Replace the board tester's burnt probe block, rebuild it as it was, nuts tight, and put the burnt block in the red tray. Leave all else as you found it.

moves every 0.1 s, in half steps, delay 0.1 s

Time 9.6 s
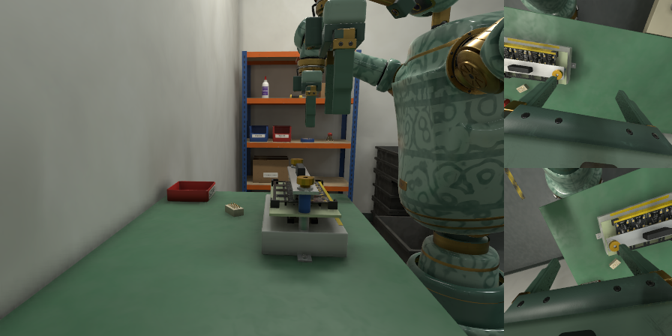C510 R541509460500600500486500401110e558450530 L533502365501600501486501401110e589467324

hold
B501504502
B505515508
B509530516
B513542522
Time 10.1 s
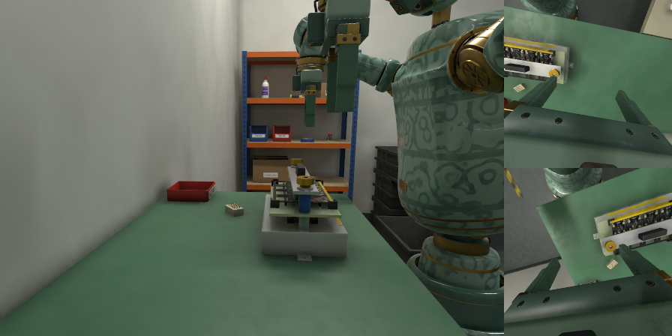C510 R539509452499600499488499401110e553450522 L533502357500600500488500401110e590467316

R498500492 L498504492 B515550527
B516554529
B515552527
B513546524
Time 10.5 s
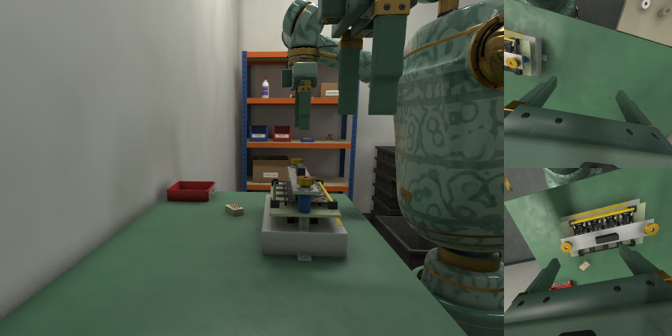C510 R529509421500600500496500400110e538450493 L532502326501600501497501400110e592467291

B511536519
B507522512
hold
hold
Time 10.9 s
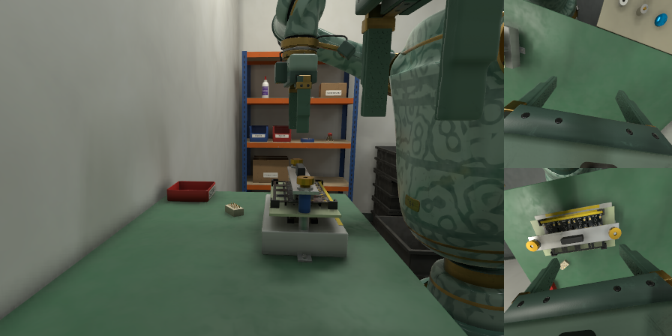C510 R526509406500600500500500400110e532450478 L532502311501600501501501400110e593467279

hold
hold
hold
hold
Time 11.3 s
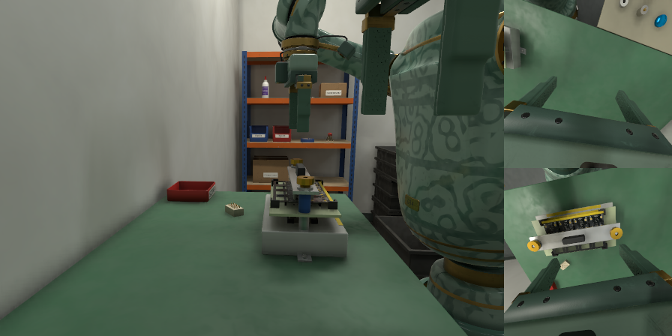C510 R526509407500600500500500400110e532450479 L532502312501600501500501400110e593467279

hold
R501500506500514500460 L502500508500514500460
R502502510500532500460 L500504518500530500460
R504504518500558500460 L499506535500556500460
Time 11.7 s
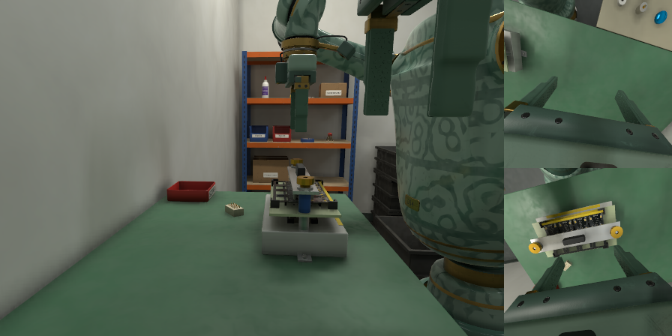C510 R526509408500600500489500401070e532450480 L532503314501600501490501401077e593466279

R505504524500582500478 L498508549500580500471
R506506527500596500500 L497512556500594500500
R504508530500602500500 L498514560500602500500
R504508530500604500500 L498512562500606502500
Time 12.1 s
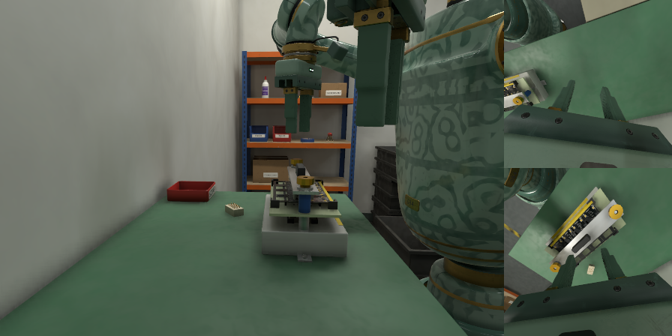C510 R527511414500600500422500438048e532453486 L531506327501600500423500437048e587463281

R504506530500604500500 L497512564502606502500
R506506529502604500500e498524529 L497512564502606500500
R506506529502604500500 L498512562500606500500
R506508531500604500500 L498512562500606500500
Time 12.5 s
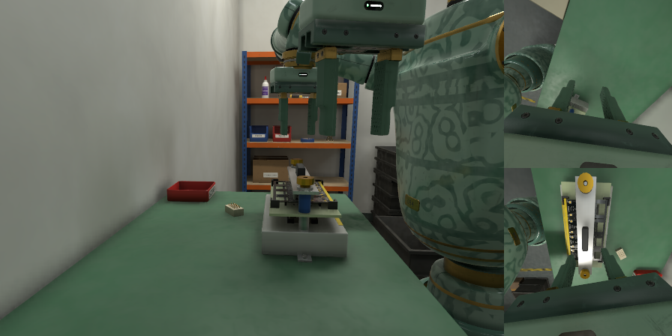C510 R528513421500600500401500511048e532457492 L530508340500600500401500512048e577461285

R506506529500604500500 L498512562500606500500e452492524
R504506530502604500500 L496512562502606502500e454496524
R504506530502604500500 L496512562502606500500
R506508529500604500500 L498512562500606500500
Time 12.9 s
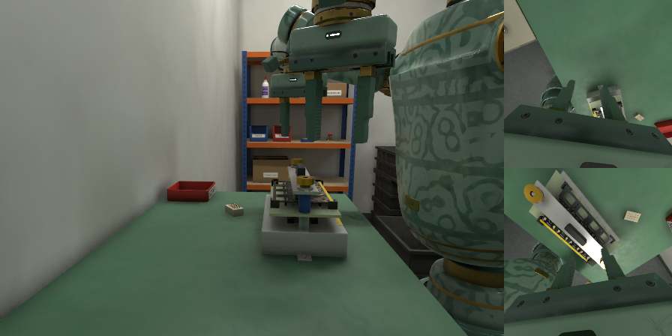C510 R529514427500600500430500572048e532462499 L530511352501600500432500573048e566461290

R506508529500604500500 L499514564500604502500
R504506530500604500500 L499514564502604502500
R504508530502604500500 L498512562502606500500
R506508529502604500500 L498512562500606500500
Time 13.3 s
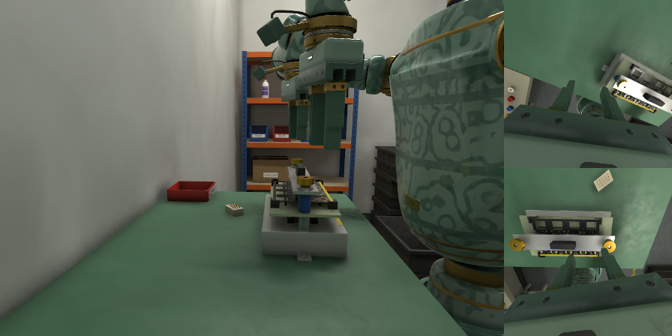C510 R530516433500600500502500600048e533468505 L529514366500600500505500600048e554465299

R506506529502602500500 L496512562500604500500
R506506529502602500500e507536523 L496512562500604500500
R504506530502604500500 L498512560502604502500
R504508528500598500500 L497514558502600502500
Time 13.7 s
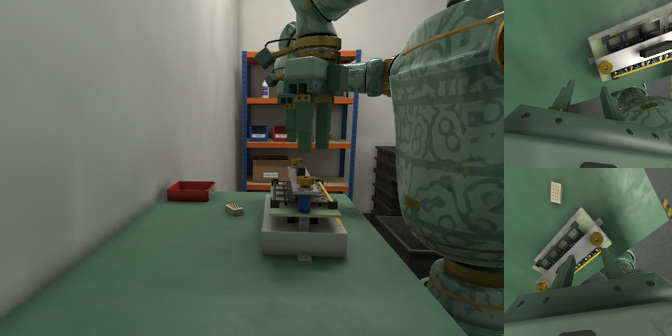C510 R530518440500600500578500563048e535476511 L528517381500600500581500559048e543472310

R505510524500588500500 L498516551500588502500
R506524517502564500500 L499526537500562500500
R504534509502538500500 L500534520500534500500
R501530504500516500500 L499528506500514500500
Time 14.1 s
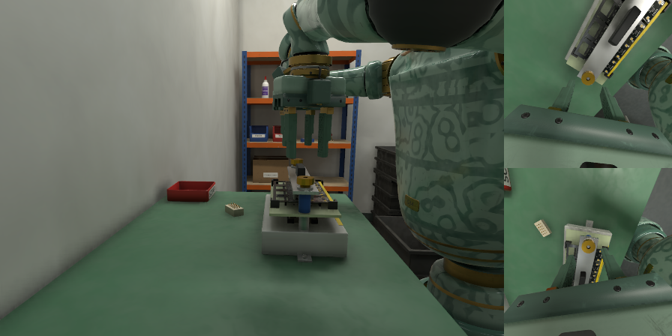C510 R531522444500600500596500527048e537482514 L528523388501600500597500523048e538480318

R500516502500504500500 L500516502
R502506502 L502508500
L502502500500500502500
hold
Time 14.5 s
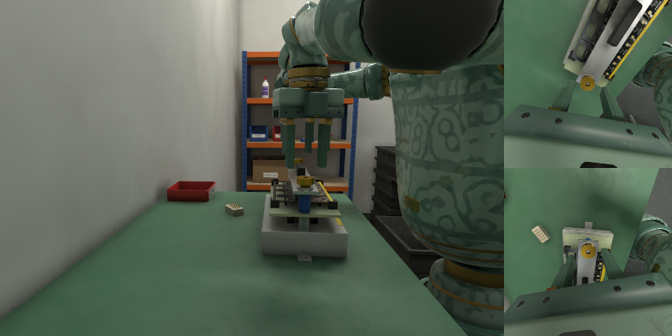C510 R531525444500600500597500525048e538484515 L528525388500600500598500521048e538482318

hold
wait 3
R502498498
hold
hold
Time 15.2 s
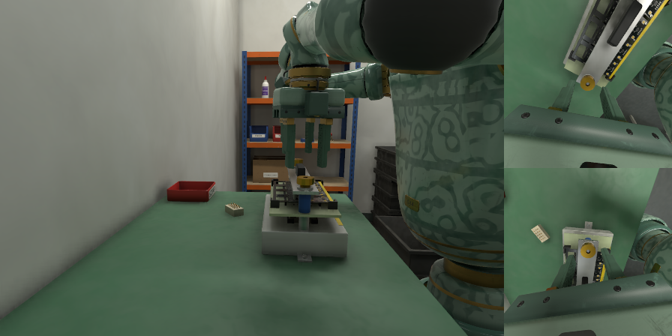C510 R531525444501600500597500525048e537484514 L528525388500600500598500521048e538482318

hold
R502502502500516500500 L502504500500512500500
R502508502500534502500 L502510500500526500500
R500512502500550502500 L500514500500540500500
R502514502500558500500 L500516500500546500500
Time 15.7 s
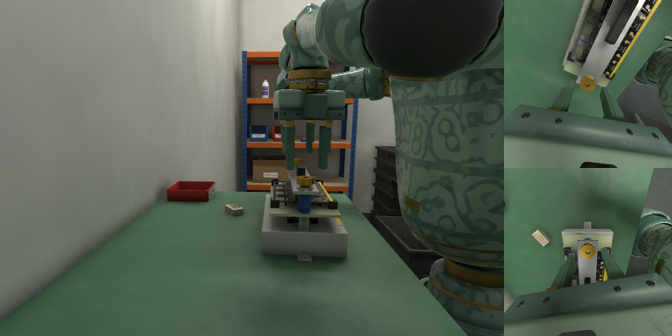C510 R531526444500600500600500508048e538486514 L528526388500600500600500508048e538486318

R502516502500542500500 L500520500500534500500
R502518500500518500500 L502522500500516500500
R502520500 L502520500
R500516500500500500460 L500516500500500500460
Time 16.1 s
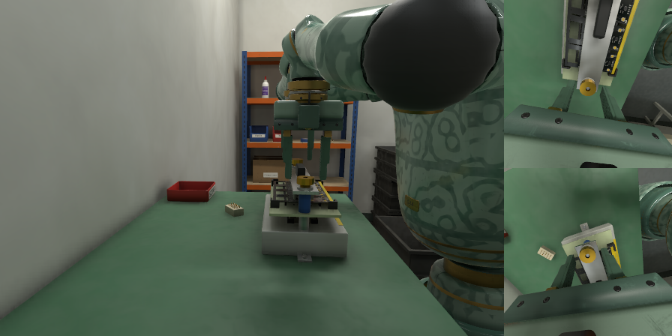C510 R532530444500600500598500483048e539491514 L528531388500600500599500487048e539491318

R500510500500500500460 L500508500500500500460
R502502500500500500460 L502502500500500500461
R502500500500500500490
R502500500500500500490
R502500500500500500490
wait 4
R502500500500470500500 L500500500500470500500
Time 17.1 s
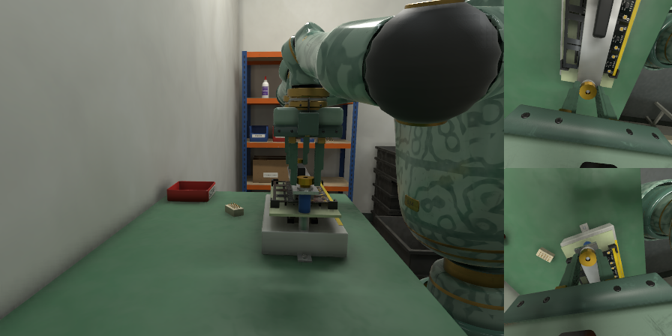C510 R531531444500600500598500482029e539491514 L528533388500600500599500487029e539492318

R502500500500438500500 L500500500500438500500
R502500500500410500500 L502500500500410500500
R502500500500392500500 L502500500500394500500
R502500500500384500500 L502500500500386500500
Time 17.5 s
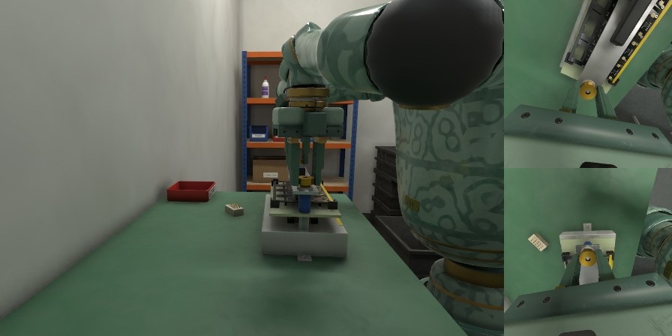C510 R531531444500600500594500533029e538486515 L527533388500600500593500538029e538486317

R502500500500384500500 L502500500500384500500
R500500500500384500500 L502500500500384500500
R500500500500384498500 L502500500500384500500
R500500500500384498500 L502500500500384500500
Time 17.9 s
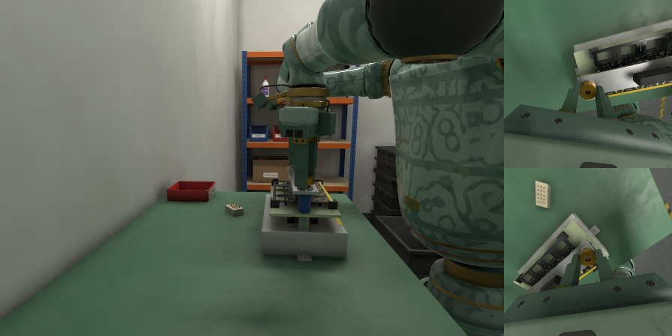C510 R532531444500600500535500594029e538478516 L527533388500600500530500595029e538477317

R500500500498384500500 L502500502502384500500
R500500498498384500500 L502500502502384500500
R500500498498384500500 L502500502500384500500e500472502
R500500498498382500500 L502500502502382500500
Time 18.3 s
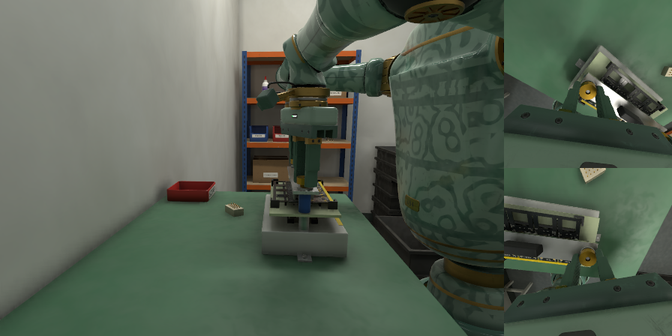C510 R532531444500600501450500587029e538472516 L527532388500600500446500584029e538470317

R500500498498382500500 L502500502502382500500
R500500498498384498500 L502500502500384500500
R500500498498384498500 L502500502500384500500
R502500498498384498500 L502500502500384500500
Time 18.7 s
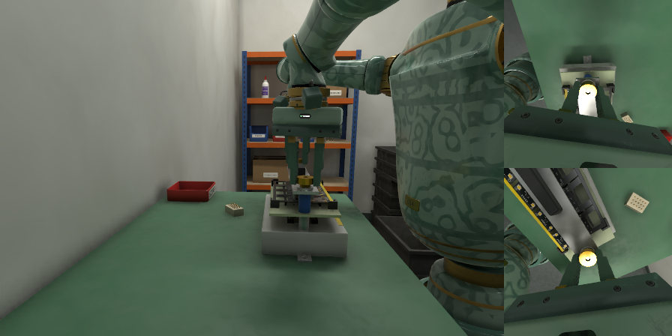C510 R531531444500600500401500517029e538466515 L527532388500600500401500512029e539462318

R502500498500382498500 L502500502500384500500
R502500498500382498500 L502500502500384500500
R502500498500382498500 L502500502500384500500
R502500498500384498500 L502500502500384500500
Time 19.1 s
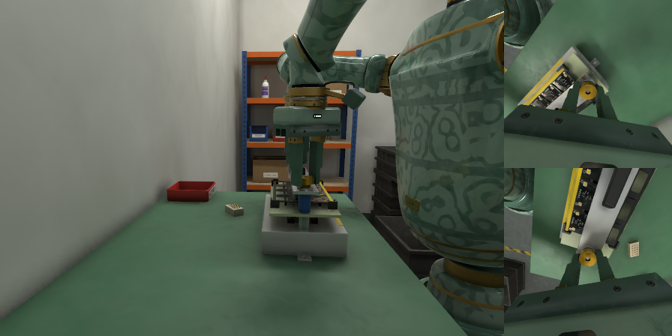C510 R531531444499600500425500434029e539461514 L527532388500600500428500431029e540454321

R502500498500384498500 L502500502500384500500
R502500500500384498500 L502500502500384502500
R502500500500386500500 L502500500500386502500
R502500500500402500500 L502500500500404500500
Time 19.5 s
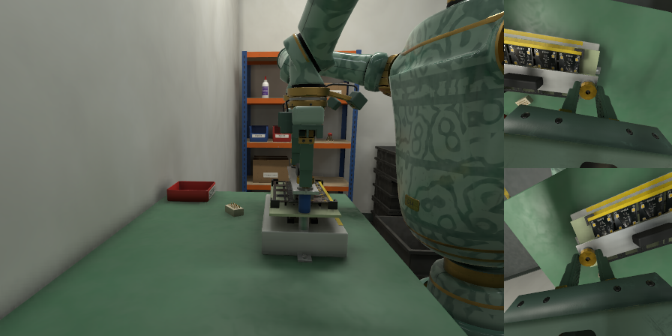C510 R531531444500600500502500400029e539457513 L527532388500600500507500400029e541445325

R502500500500426500510 L502500500500426500510
R502500500500458500509 L502500500500458500509
L502500500500486500500
R500498500500498500500
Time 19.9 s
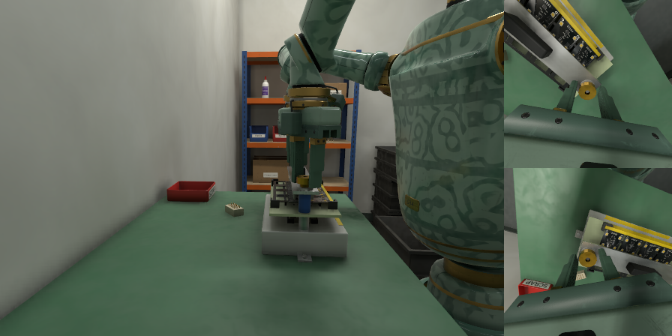C510 R531531444500600500546500411038e540455513 L527532388500600500550500414038e542442327

R502498500500506500500 L500500500500506500500
R502500500500530500500 L500500500500530500500
R500500500500558500500 L500498500500560500500
R500500500500586500500 L502498500500588500500
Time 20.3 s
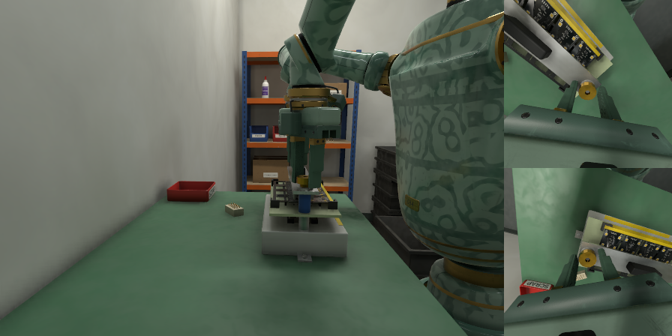C510 R532531444500600500532500405038e539456513 L527532388500600500537500407038e541444325

R502500500500606500500 L502500502500606500500
R502500500500616500500 L500500500500614500500
R500500500500616500500 L500500500500616500500
R500498500500616500500 L500500500500616500500
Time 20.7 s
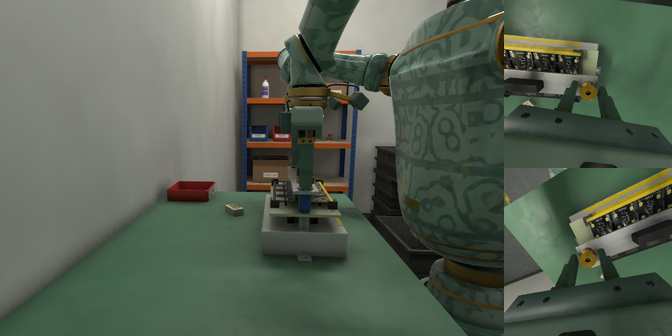C510 R532531444500600500455500411038e539461514 L527532388500600500459500409038e540453321

R500500500502616502500 L500500500500616500500
R502500500502616502500 L500500500500616500500
R502500500500616500500 L502500500500616500500
R502500502500618500500 L502500500500616500500
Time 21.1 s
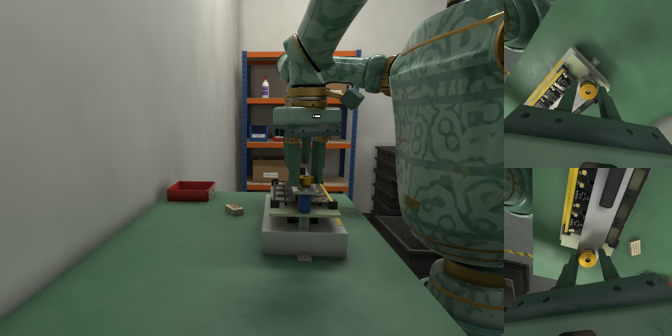C510 R531531444500600501403500478038e538466515 L527532388500600500404500474038e539461319

R500498500500618500500 L502498502500616502500
R500498500500616502500 L500498500500616502500
R502500500502616502500 L500500500498616500500
R502500500500616500500 L500500500498616500500
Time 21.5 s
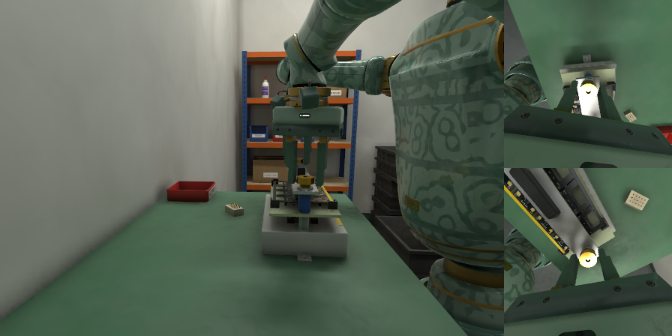C510 R531531444500600500421500561038e538471516 L527532388500600500418500557038e538468317

R500500500500616500500 L502500502500616500500
R500500500502616500500 L502500500500616500500
R502500500502616500500 L502500500500616500500
R502500500500616502500 L500500500500616500500
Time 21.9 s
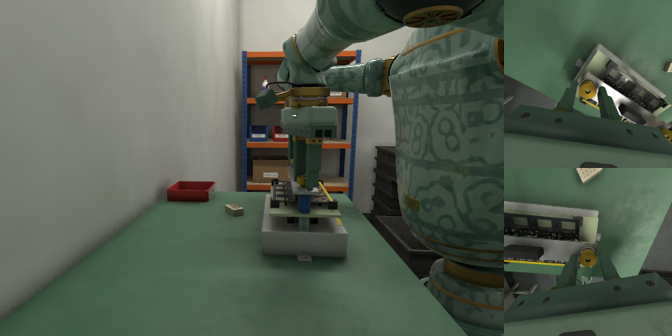C510 R531531444501600500497500600038e538477516 L528532388500600500492500600038e538476317

R502500500500616502500 L500500500500616500500
R502500500500616500500 L502500500500616502500e502544502
R500500500502616500500 L502500500500616502500
R500498500502616500500 L500500500500616500500
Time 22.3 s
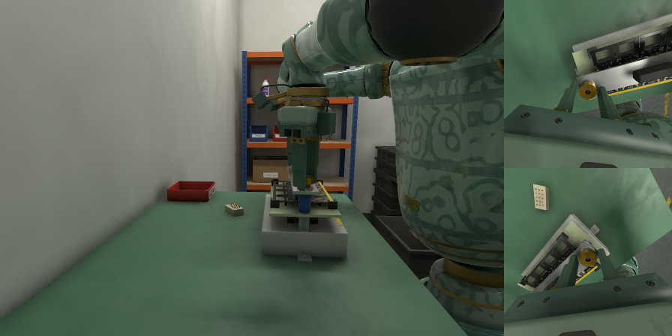C510 R531531444500600500582500558038e538484516 L528532388500600500579500561038e539484317

R502498500500614500500 L500500500500614500500
R502500500500596500500 L500500500500598500500
R502500500502574500462 L502498502500574500462
R500500500502542500500 L502498502500540500500
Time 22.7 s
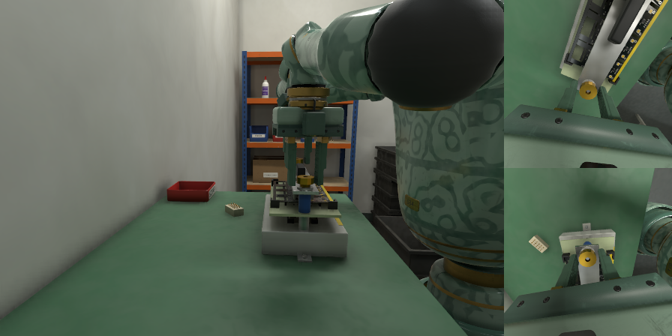C510 R531531444500600499600500495038e539490515 L527532388501600500600499499038e539490318

hold
R502500500 L502500500498502500500
hold
hold
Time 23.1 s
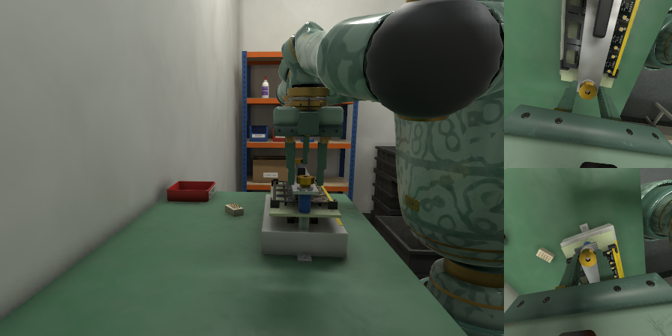C510 R531531444500600500598500483029e539490515 L528532388500600500599500487029e539491318

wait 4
L502498500
hold
hold
R502500500500472500500 L504498499500470500500
R502500500500438500500 L504498499500438500500
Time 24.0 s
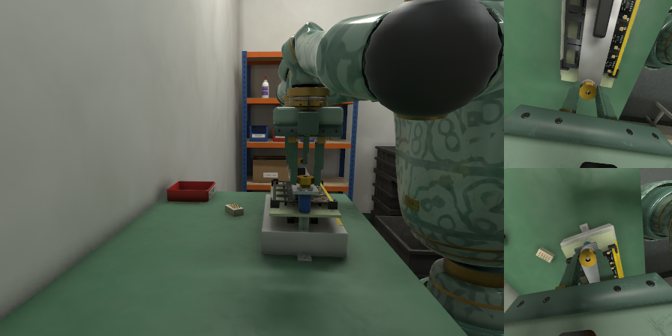C510 R531531444500600500600500491029e539490515 L528532388500600500600500496029e539490318

R502500500500410500500 L504498499500412500500e499478494
R502500500498394500500 L504498499500394500500
R502500500498386500500 L504498499500384500500
R502500500500384500500 L504498499500382500500
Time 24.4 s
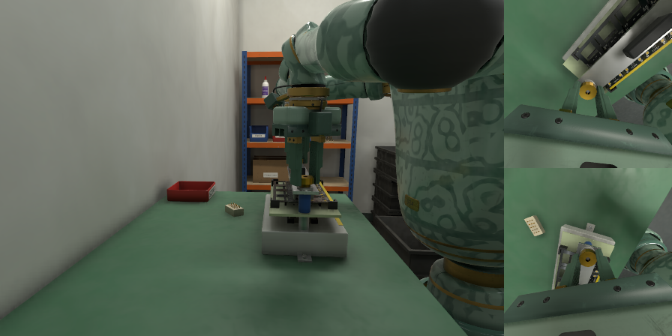C510 R531531444500600500579500562029e538483516 L527532388500600500576500565029e538483317

R502500500500384500500 L504498499500382500500
R500500500498384500500 L504498499500382500500
R500500500498384500500 L504498499500382500500
R500500500500382500500 L504498501502382500500
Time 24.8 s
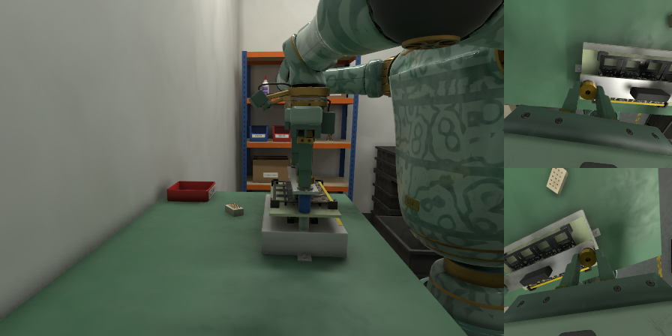C510 R531531444500600500503500600029e538476516 L527532388500600500499500600029e538475317

R500500500500382500500 L504498501502382500500
R500500498498384500500 L504498501502382500500
R500500498498384500500 L504498501502382500500
R500500498498384500500 L504498501502382500500
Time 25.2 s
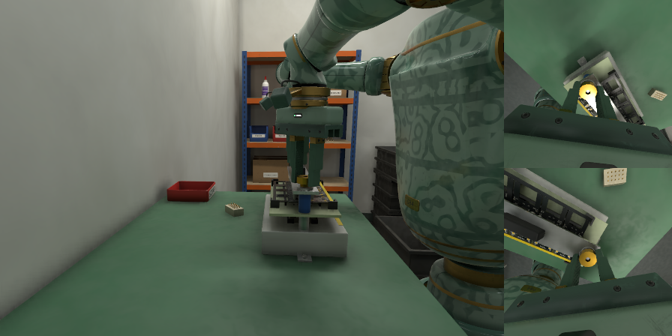C510 R531531444500600501425500566029e538470515 L527532388499600500422500563029e538467317

R502500498498384500500 L504498501502382500500
R502500498498382500500 L504498501502382500500e503474504
R502500498500382498500 L504498501502382500500
R502500498500384498500 L504498501502382500500
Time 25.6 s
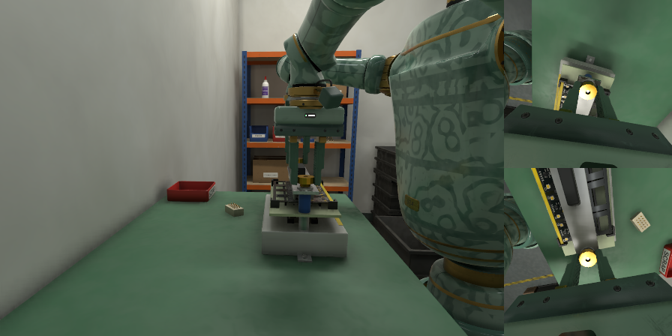C510 R531531444500600501401500483029e538464515 L527532388500600500402500480029e539460319

R502500498498384498500 L504500501502382500500
R502500498498384498500 L504500501500382500500
R502500500500384500500 L504500501500382500500
R502500500500382500500 L504500501500382500500
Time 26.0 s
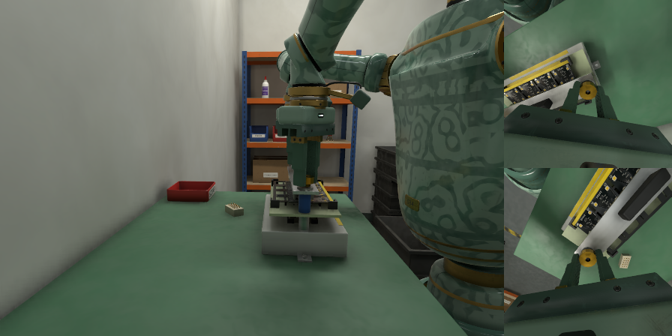C510 R531531444500600500450500414029e539460514 L527532388500600500453500412029e540452321

R502500500500382500500 L504500499500382500500
R502500500500388498500 L504500499500386500500
R502500500500404498500 L504500499500402500500
R502500500500426500510 L504500499500424500510
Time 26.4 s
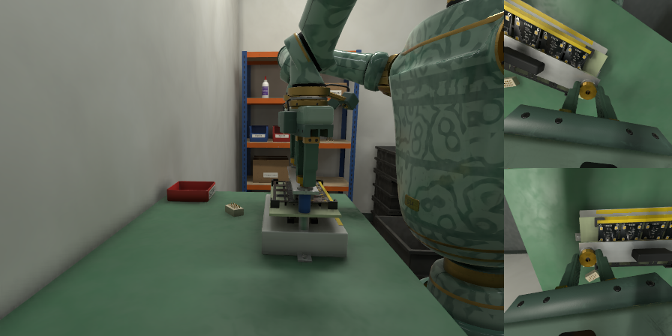C510 R531531444500600500535500406029e539456513 L527532388500600500539500408029e541444325

R502500500500458500509 L504500499500456500500
R502498500500484500500
R500498500
R500498500500506500500 L502498500500504500500
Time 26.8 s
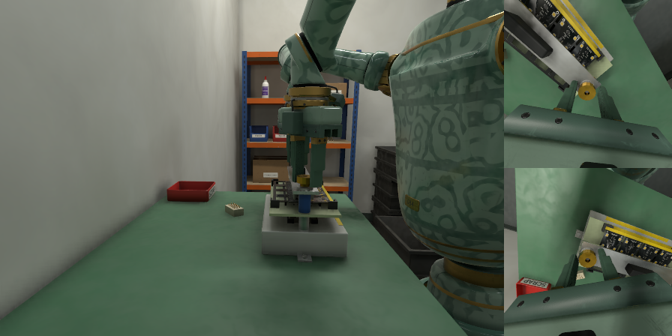C510 R532531444500600500547500412038e540455512 L528532388500600500550500413039e542442326

R500500500500532500500 L502498500500528500500
R500500500500560500500 L500500500500558500500
R500498500500586500500 L500500500500588500500
R502498500500606500500 L500500500500608500500
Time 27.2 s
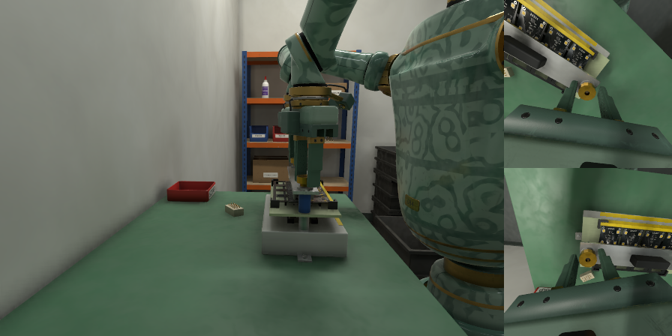C510 R531531444500600500507500400038e539457513 L528532388500600500512500401039e541446324

R502500500500616502500 L500500500500614500500
R500500500500616502500 L500500500500614500500
R500500500500616500500 L500500500500616500500
R502500500500616500500 L502498500500618500500
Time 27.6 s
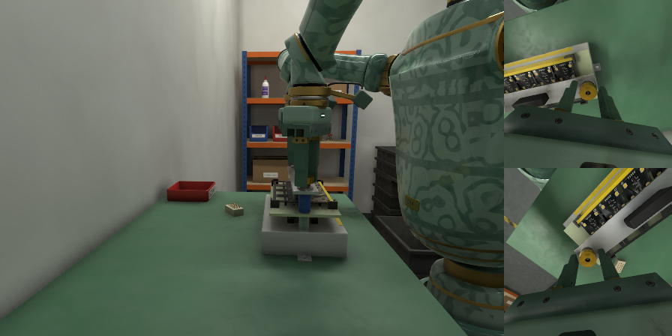C510 R531531444500600500428500430038e539461514 L528532388500600500432500427039e540455320

R502500500500616500500 L502498502500616500500
R502500500500618500500 L502500502500616500500
R502500500502618500500 L500500500498616500500
R500498500502616502500 L500500500498616500500
